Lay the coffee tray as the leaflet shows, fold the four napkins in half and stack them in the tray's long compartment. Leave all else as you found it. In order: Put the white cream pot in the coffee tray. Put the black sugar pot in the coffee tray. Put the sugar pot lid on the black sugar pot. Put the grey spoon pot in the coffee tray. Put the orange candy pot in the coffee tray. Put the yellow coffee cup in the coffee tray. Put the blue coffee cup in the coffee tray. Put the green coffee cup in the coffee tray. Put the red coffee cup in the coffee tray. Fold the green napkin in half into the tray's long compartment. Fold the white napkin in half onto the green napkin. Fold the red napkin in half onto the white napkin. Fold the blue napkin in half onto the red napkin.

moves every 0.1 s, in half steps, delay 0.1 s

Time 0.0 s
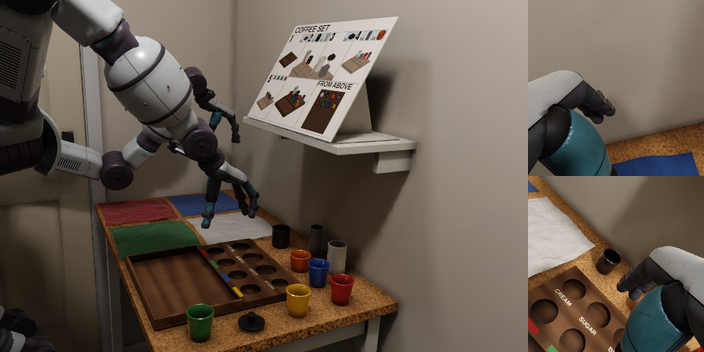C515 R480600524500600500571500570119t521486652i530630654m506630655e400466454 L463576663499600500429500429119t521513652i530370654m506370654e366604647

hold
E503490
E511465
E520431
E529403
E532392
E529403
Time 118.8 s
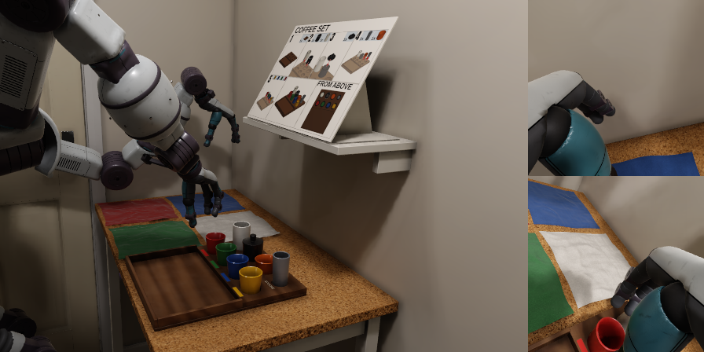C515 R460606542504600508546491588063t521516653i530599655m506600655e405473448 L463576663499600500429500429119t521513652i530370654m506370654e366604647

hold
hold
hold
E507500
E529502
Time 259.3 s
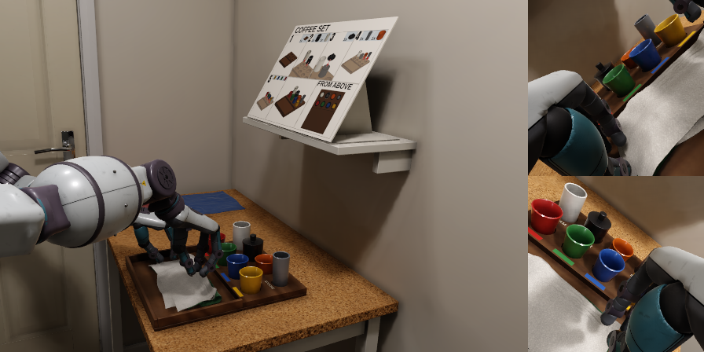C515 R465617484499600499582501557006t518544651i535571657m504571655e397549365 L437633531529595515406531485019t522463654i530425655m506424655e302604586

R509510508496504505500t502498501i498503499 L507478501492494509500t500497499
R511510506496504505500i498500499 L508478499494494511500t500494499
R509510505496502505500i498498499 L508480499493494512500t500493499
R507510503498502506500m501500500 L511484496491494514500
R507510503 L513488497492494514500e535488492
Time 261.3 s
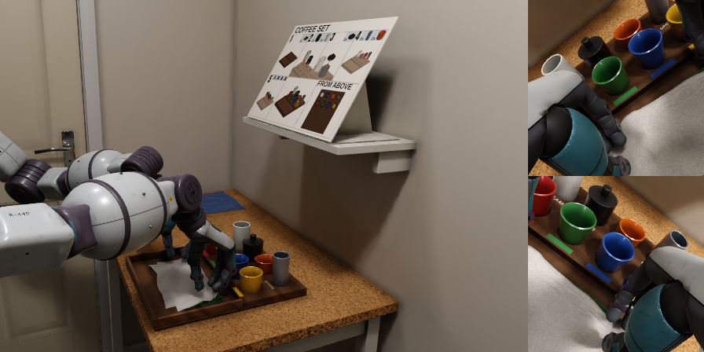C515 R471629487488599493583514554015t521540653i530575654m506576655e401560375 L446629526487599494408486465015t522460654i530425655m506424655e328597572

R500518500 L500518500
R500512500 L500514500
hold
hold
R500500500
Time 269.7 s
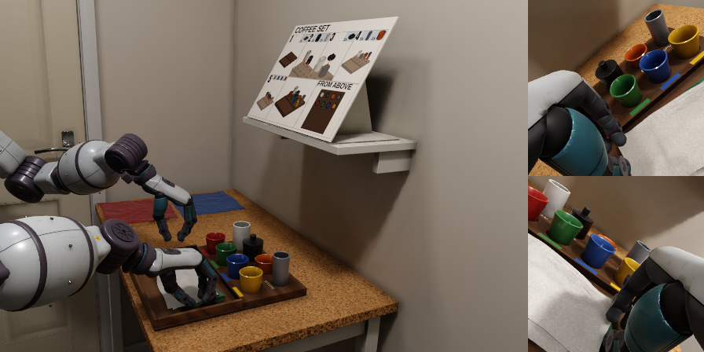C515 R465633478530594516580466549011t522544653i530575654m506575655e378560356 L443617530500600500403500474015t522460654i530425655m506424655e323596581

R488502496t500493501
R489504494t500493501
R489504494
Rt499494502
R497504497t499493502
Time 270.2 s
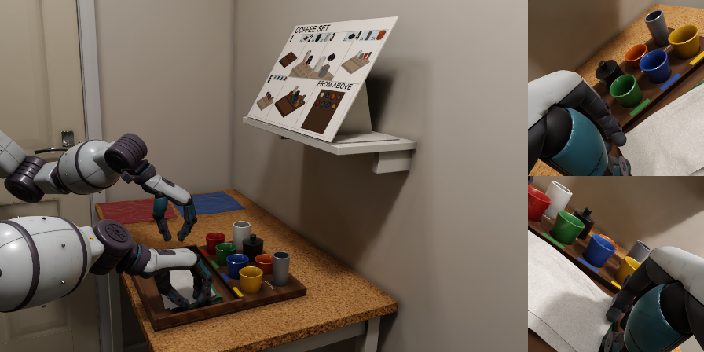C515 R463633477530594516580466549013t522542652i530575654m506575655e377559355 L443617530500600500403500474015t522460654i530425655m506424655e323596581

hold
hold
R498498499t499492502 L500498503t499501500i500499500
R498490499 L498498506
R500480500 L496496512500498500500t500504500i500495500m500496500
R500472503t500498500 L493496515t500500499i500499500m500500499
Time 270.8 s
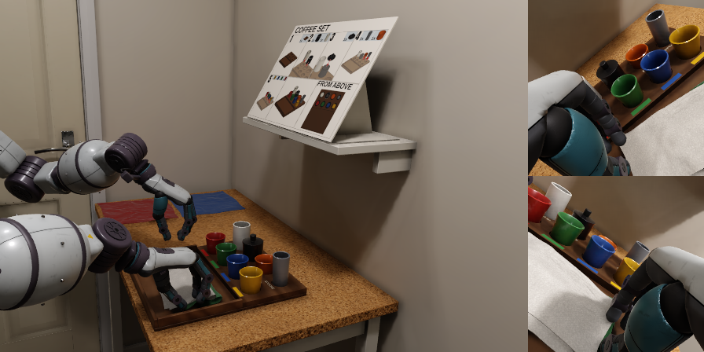C515 R462631477530594516580466549020t521535655i530575654m506575655e377558354 L442617531500600500404500474018t521461654i530423655m506423655e322596582

R498468509497500503500t500504499 L491494518500496500500t500503500i500497500m500497500
R496468515496498505500t500505499e530468504 L488494521t500501500i499500500m500500499
R494468526495496509500t500505499 L487494526500496500500t500504500i500496500m500496500
R492468535493494512500t500501499i500502500m500502499 L485492531500496500500t500501500i500499500m500499500
R489470545491494518500t500496499i500506500m500505499 L481494536502494501500t500504500i500496500m500496501
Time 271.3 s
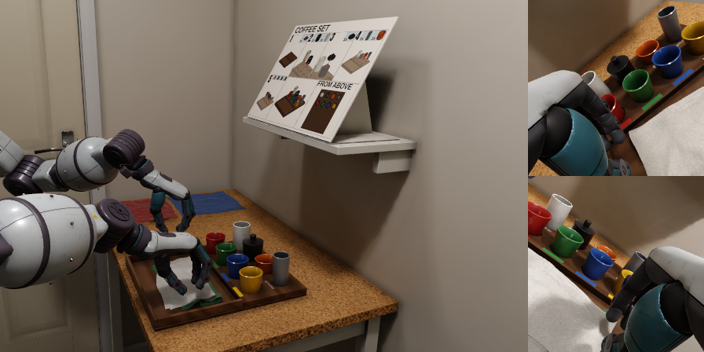C515 R461624480526596514581471551016t521539654i530575654m506576655e383552355 L440615536500600500404500471024t521464653i530420655m506420654e320596584

R487466554488494521500t500492500i500509500m500509500 L479492542502494501500t500501500i500499500m500499500
R485460563487492523500t500490500i500511500m500511500 L476490545500494500500t500504500i500496500m500496500
R483460569486492524500t500489500i500511500m500511500 L473492550500494500500t500501500i500500499m500499500e471498533
R482462573487492523500t500489500i500511500m500511500 L470492556500494500500t500504500i500497500m500496500e468496536
R480468576489494520500t500491500i500509500m500509500 L470494563500494500500t500501500i500499500m500499500e464496538
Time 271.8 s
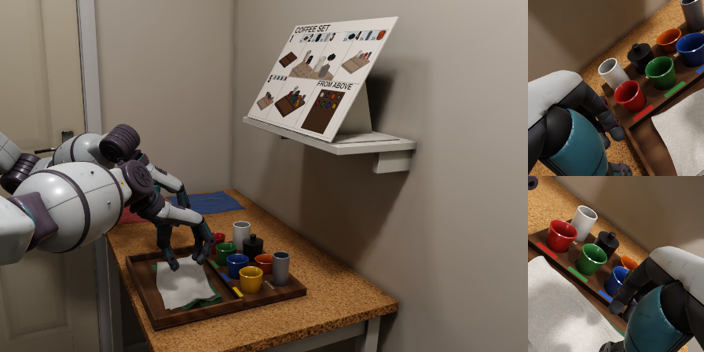C515 R457614496506600503581494558045t521526653i530591654m506591654e397556369 L433613548500600500406500465030t521467653i530417654m506416655e312596592

R474478580493498512500 L466502568499494502500t500504500i500496500m500496500e455498536
R469488583497504507500m500502500 L463506571499494502500t500501500i500499500m500499500e451498538
R466494583499506502500 L462506572500494500500t500504500i500496500m500496500e449496538
R467496579500506500500 L463508568500494500500t501501500i500499500m500499500
R471498571500506500500 L467508563t501504500i500496500m500496500
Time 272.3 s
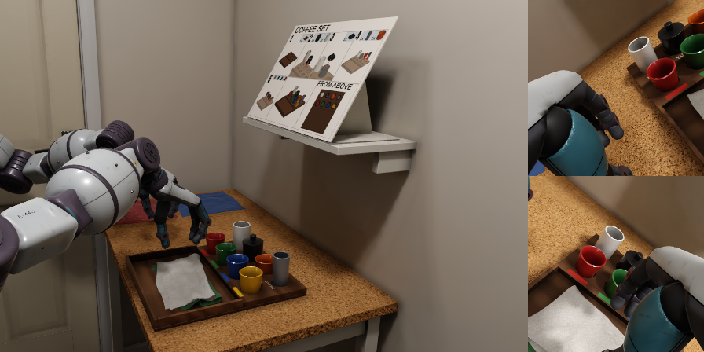C515 R449611516500600500582500557055t521520653i530596654m506596654e403571388 L425614566500600500408500461039t521471653i530413655m505412655e300595601

R477498564 L472508557500496500500t500501500i500499500m500499500
R480500556500504500500 L475506550t500504500i500496500m500496500
R481500549 L477506541t500501500i500499500m500499500
R483498540501504498500 L482504535502498501500t500504500i500496500m500496500
R488500531 L485504529t500501500i500499500m501500500
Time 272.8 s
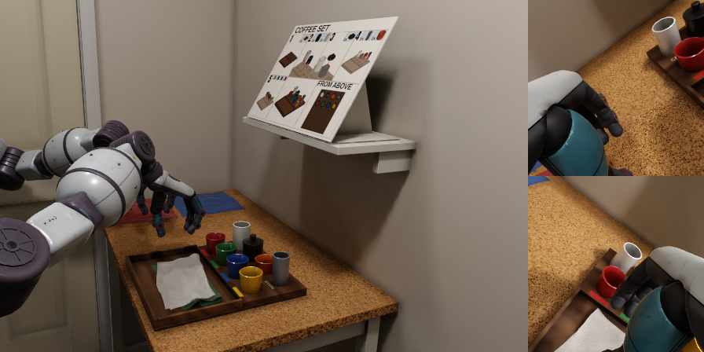C515 R444610530499600500584500554055t521520653i530596654m506596654e404579403 L418615578500600500409500459045t521474653i530409655m505409655e291595606

R491500524 L490502522500498500500t500505500i500496500m500497500
R495500516 L493502515t500507500i500494500m500494500
L497502507t500510500i500491500m500490500
R500500503 Lt500511500i500489500m500489500
Lt500511500i500489500m500489500
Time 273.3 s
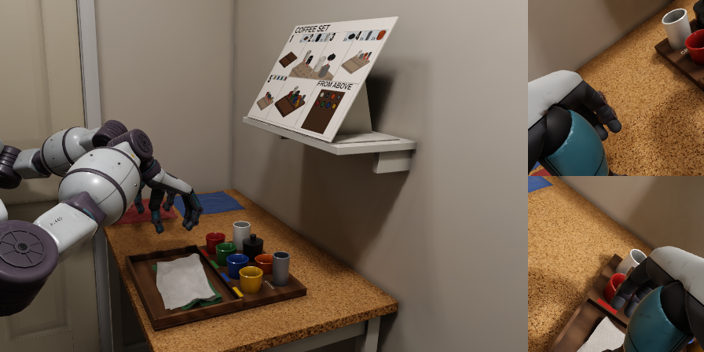C515 R442610533500600500584500554055t521520653i530596654m506596654e404581407 L417616581500600500409500458066t521485653i530399655m506398655e288594608

Lt500511500i500489500m500489500
Lt500512500i500489500m500489500
Lt500512500i500489500m500489500
Lt500512500i500489500m500489500e502520476
Lt500511500i500491500m500489500e502540447
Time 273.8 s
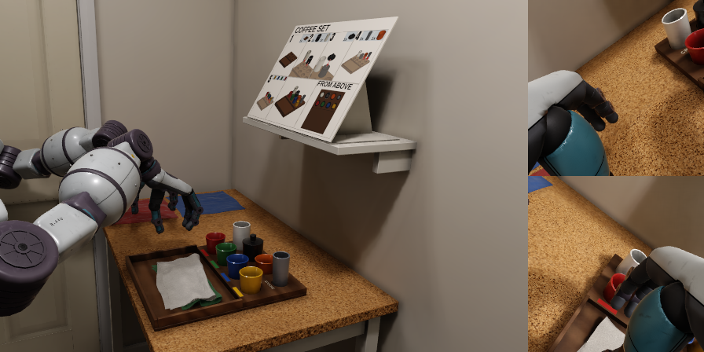C515 R442610533500600500584500554055t521520653i530596654m506596654e404581407 L417616581500600500409500458103t521503653i530380655m506381655e288595607

Lt501510498i500492499m500489499e501554426
Li500493499e504550421
Le507548418
Lt500502500e508544417
Le511542414
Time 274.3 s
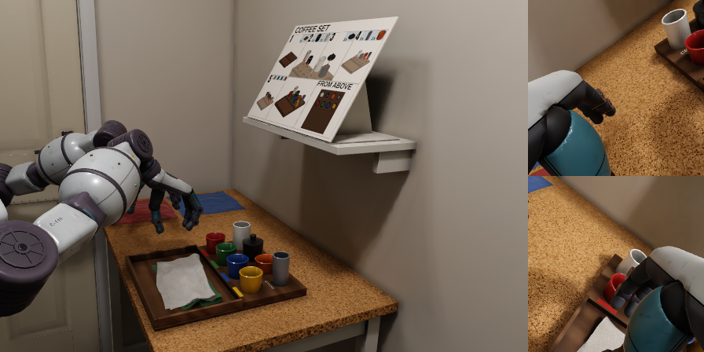C515 R442610533500600500584500554055t521520653i530596654m506596654e404581407 L417616581500600499409500458119t522514652i530370653m506370654e289608587

Le513536410
L498502499e515532412
Le511520439
hold
hold
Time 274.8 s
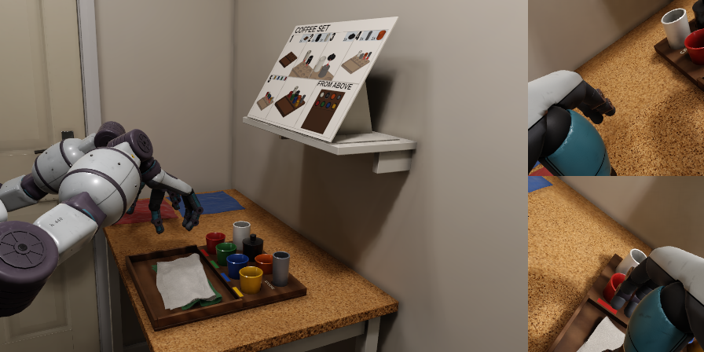C515 R442610533500600500584500554055t521520653i530596654m506596654e404581407 L417616581500600499409500458119t521514652i530370653m506370654e291614571

hold
hold
L500500500
hold
hold
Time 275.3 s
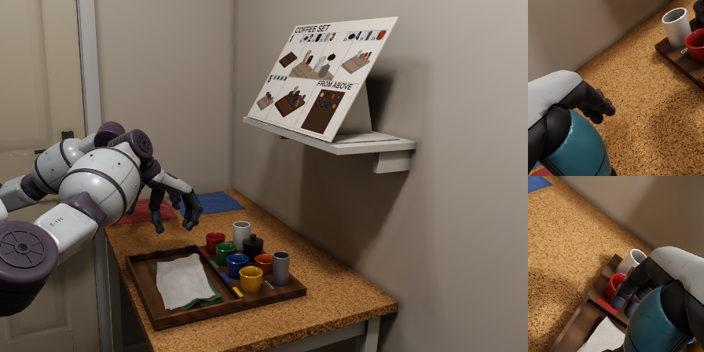C515 R442610533500600500584500554055t521520653i530596654m506596654e404581407 L417616581500600500409500458119t521514652i530370653m506370654e291614571

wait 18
L497502507e496496512
L493504515500498500500e489492530
L486506527e478488549
L482508535e472490544
L478510544
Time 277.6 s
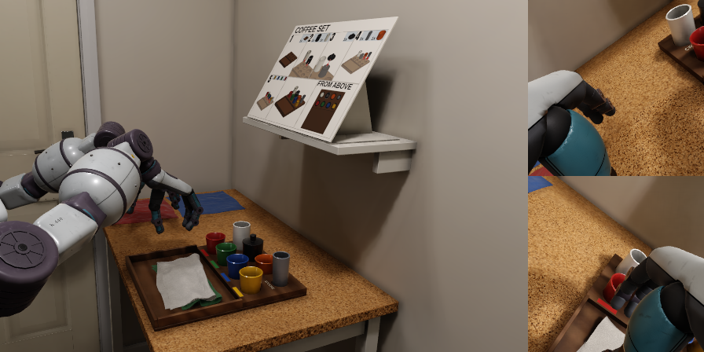C515 R442610533500600500584500554055t521520653i530596654m506596654e404582407 L415617584500600500410500457119t521514652i530370653m506370654e287612578

L475510547500498500500
L473514550
L474514551
L473512553
L472512554500498500500
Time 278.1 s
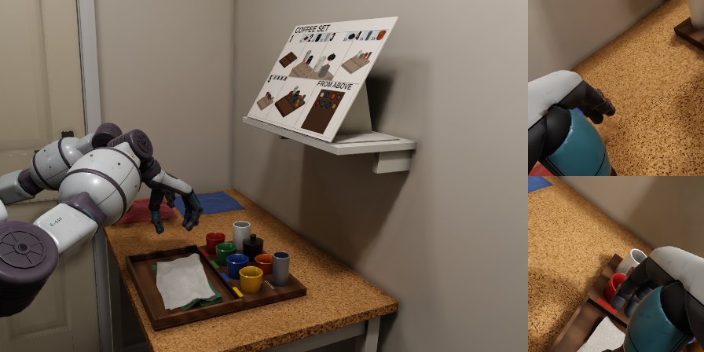C515 R442610533500600500584500554055t521520653i530596654m506596654e404581407 L409620597500600500410500456119t521514652i530370653m506370654e280612584

L471512551
L473514553500498500500
L473514550500498500500
L474516551
L476522545
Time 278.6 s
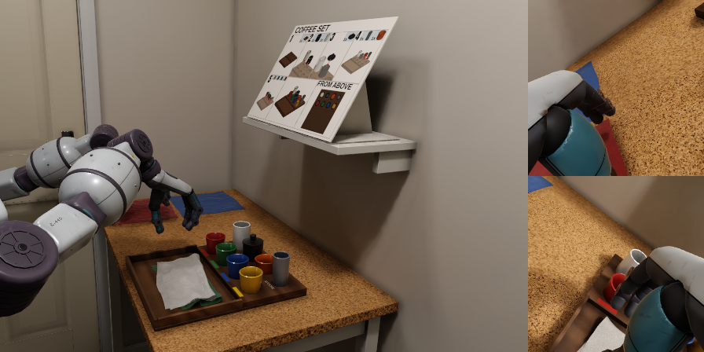C515 R442610533500600500584500554055t521520653i530596654m506596654e404581407 L402623610500600500411500455119t521514652i530370653m506370654e272610588

L480534541
L485544529
L489550520
L493546512
L495538509
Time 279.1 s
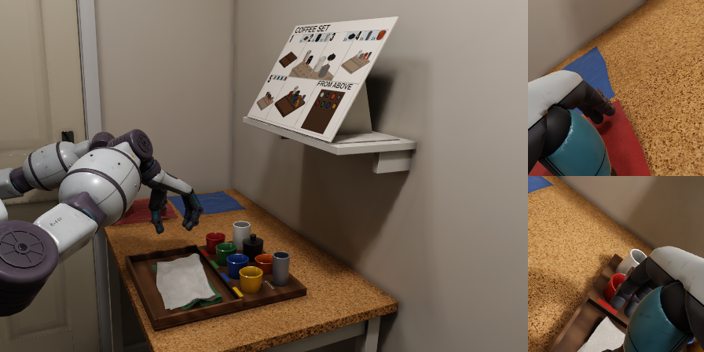C515 R442610533500600500584500554055t521520653i530596654m506596654e404581407 L398632617500600500411500455119t521514652i530370653m506370654e266611589

L499530504
L499520502
L500510500
L500506500499498502500m500499501
hold
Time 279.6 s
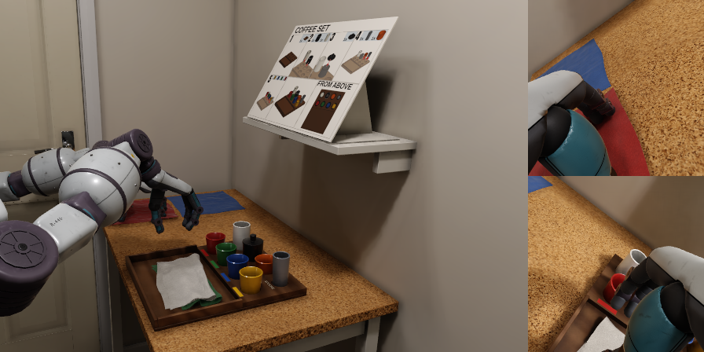C515 R442610533500600500584500554055t521520653i530596654m506596654e404581407 L397638618501600500411501455119t521514652i530370653m506370654e264611587

hold
hold
hold
L502506494
L506506489
L511506480m501499500
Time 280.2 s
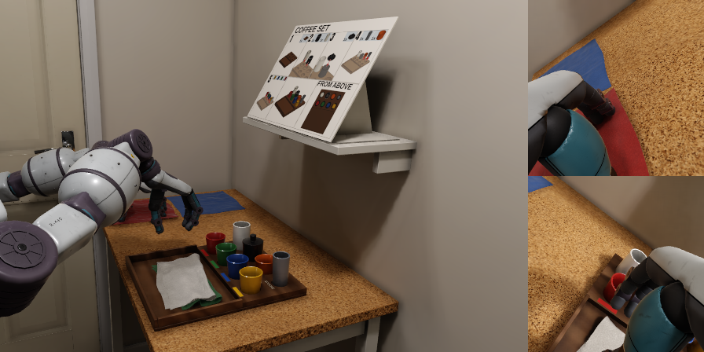C515 R442610533500600500584500554055t521520653i530596654m506596654e404581407 L398637618501600500411501454119t521514652i530370653m505370654e265612587

L513506474499502502500
L515506469
L515506469m503501501
L515506469m503501501
L514506470m504502501
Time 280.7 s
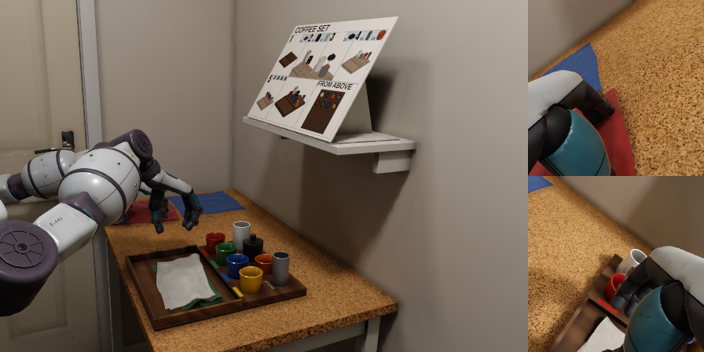C515 R442610533500600500584500554055t521520653i530596654m506596654e404581407 L400638612501600501411501454119t520514652i530370653m504368654e267613584

L515506469
L514506470m504503501
L513506474
L508506481m503504501
L506506487m503504501
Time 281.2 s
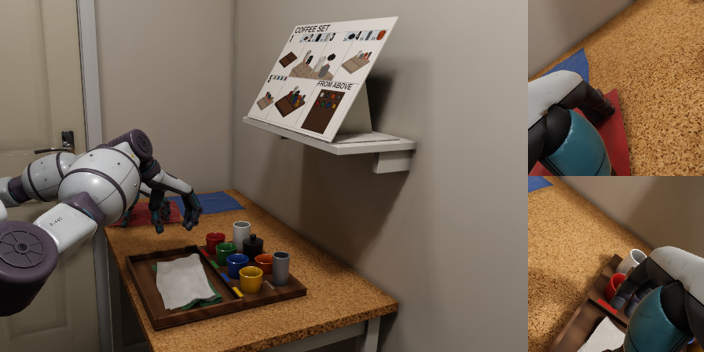C515 R442610533500600500584500554055t521520653i530596654m506596654e404581407 L403638607501600501411502454119t521514652i530370653m505368654e270614581

Lm503504501
R500500500 Lt501499500m503505501
hold
Lm503505501
hold
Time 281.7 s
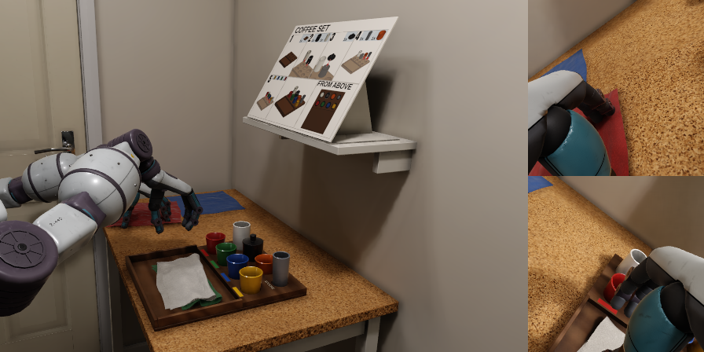C515 R442610533500600500584500554055t521520653i530596654m506596654e404581407 L404638606501600501411502454119t521514652i530370653m506368654e270614581

Lm503506501
hold
hold
Lm502506501
hold
Lt501499500
Lm501506501
Lt501498500
hold
Lt500496500
Lt500496501
Lm501506502
hold
hold
Lt500499500
Lm501506501
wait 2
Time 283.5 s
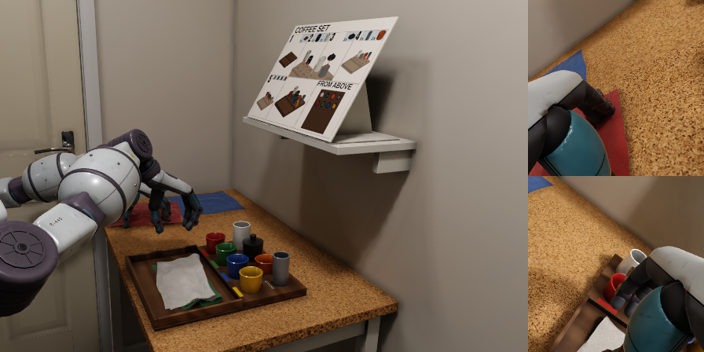C515 R442610533500600500584500554055t521520653i530596654m506596654e404581407 L404638606501600501411502454119t522509652i530370653m506370655e270614581

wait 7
Lm501506500
Lt499499500
hold
hold
hold
hold
hold
Lm501506502
hold
Lm501505502
Lt500503500
Lt500505500
Lt500505500
hold
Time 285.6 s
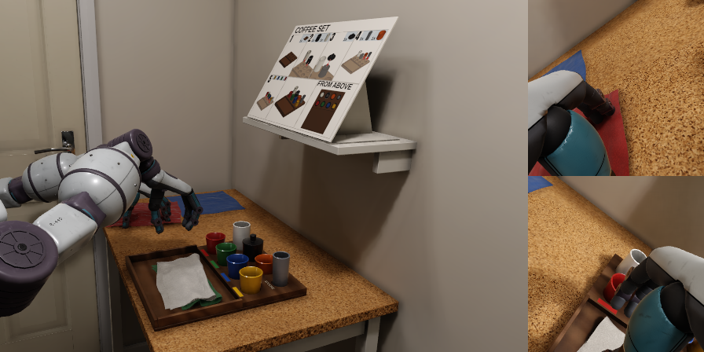C515 R442610533500600500584500554055t521520653i530596654m506596654e404581407 L404637606502600501411502454119t521513652i530370653m506370655e270614581

hold
hold
L500498497
L498490499
L496484499497502503500
L493480502497504503500t500498500i499505501m499500499
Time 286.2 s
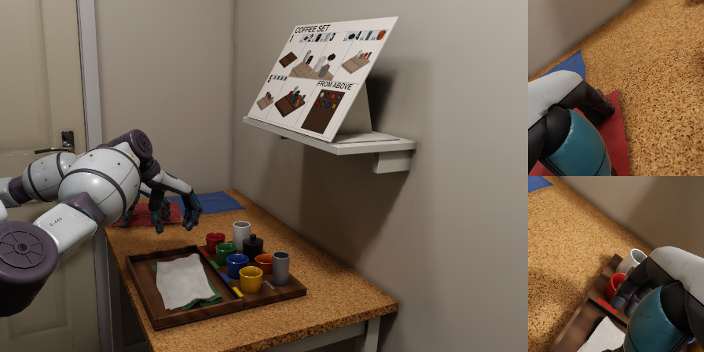C515 R442610533500600500584500554055t521520653i530596654m506596654e404581407 L404636605501600501411501455119t522514652i530370653m507374656e270614581

L490486502497506503500t500495501i499509501m499501498
L486492504496508505500t500492501i500511501m499504499
L485498506496508505500t500491501i500510500m500508500
L485498506497508503500t500490500i500510500m500510500
L485498503497508503500t500490500i500510500m500511500
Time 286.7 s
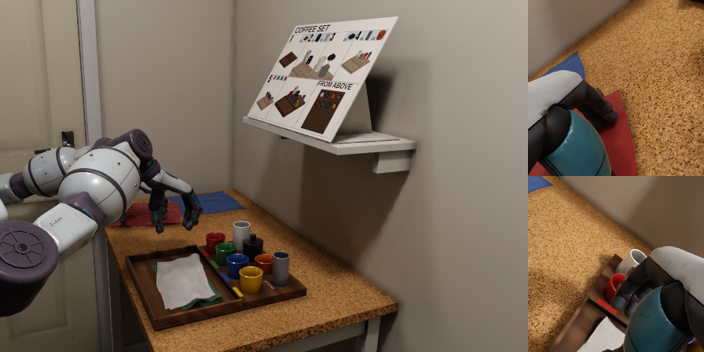C515 R442610533500600500584500554055t521520653i530596654m506596654e404581407 L401634606498600499409498459105t522506653i530383655m506379655e270612585

L485498503496510505500t500489500i500511500m500511500
L486498504496510505500t499489500i500511500m500511500
L486500504497508503500t500489500i500511500m500511500
L486500504497508503500t500489500i500505500m500511500
L485498503499508504500t500491500i500504500m500505500
